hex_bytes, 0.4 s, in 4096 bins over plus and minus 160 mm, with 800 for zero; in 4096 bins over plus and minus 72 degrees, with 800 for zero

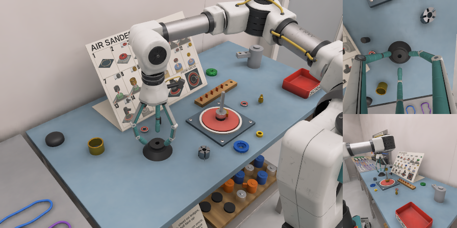R -51 647 707, 0 100 0, -8 0 -100, 59, tips 0 -36 200, 31 18 200, -31 18 200. Base. Camera 705, -1 62 79, 100 1 0

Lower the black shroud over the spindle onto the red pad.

8157DE8BA800800800B7280084F8007BD7D77FF8427DA800800800800
